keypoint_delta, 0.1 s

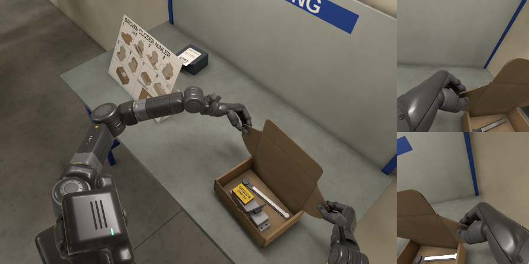R 378 905 401, -35 62 70, 89 0 45, 0, tips 15 38 124, 21 52 126, 4 52 124, -13 51 123, -28 49 110. L 175 906 689, 55 62 -57, -72 0 -69, 0, tips 15 -39 124, 21 -52 124, 4 -52 125, -12 -52 121, -28 -49 109. Base. Camera 1107, 0 80 60, 100 0 0

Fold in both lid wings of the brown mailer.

R478500493524500513526500508t502515494i499491496m500499500r500496498l500500500 L486500482520500518516500522t501486495i500505498m500506497r500503499l500500500 B500500500
